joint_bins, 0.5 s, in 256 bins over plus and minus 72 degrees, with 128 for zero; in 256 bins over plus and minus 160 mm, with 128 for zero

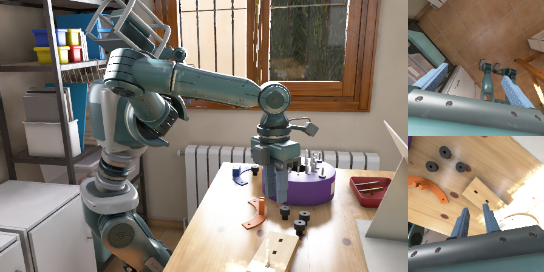R joints 46 137 -64 101 -62 75 -30, 151 -634 136, 3 -4 -100, -2 -100 4, 28. L joints -20 124 31 111 122 -85 34, 384 325 186, 0 0 -100, 0 -100 0, 110. Torso joints 389. Base. Camera -310 -1176 465, 46 85 -27, 88 -48 -3

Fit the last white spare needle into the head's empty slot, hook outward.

135 124 110 106 127 130 97 65 128 128 128 128 128 128 128 255 128 128 128 128
